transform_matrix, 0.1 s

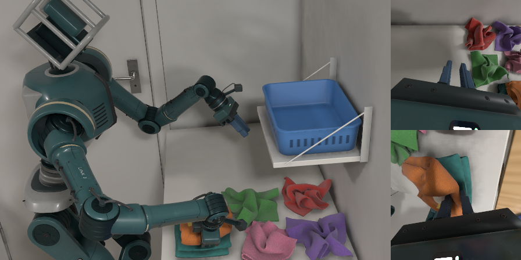R 413 -291 828, -17 50 -85, 1 -86 -50, 22. L 576 109 943, 61 -18 -77, -29 -96 0, 20. Base. Camera 432 -1514 1845, -1 88 -48, 100 -3 -8
right matrix: 0.986 0.013 -0.166 0.413 0.095 -0.864 0.495 -0.291 -0.137 -0.504 -0.853 0.828; gripper: 0.022
left matrix: 0.739 -0.295 0.606 0.576 -0.230 -0.956 -0.184 0.109 0.633 -0.004 -0.774 0.943; gripper: 0.020
base: 0.000 0.000 0.000

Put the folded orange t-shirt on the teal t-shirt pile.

right matrix: 0.985 0.009 -0.173 0.412 0.095 -0.864 0.494 -0.292 -0.145 -0.503 -0.852 0.826; gripper: 0.026
base: 0.000 0.000 0.001
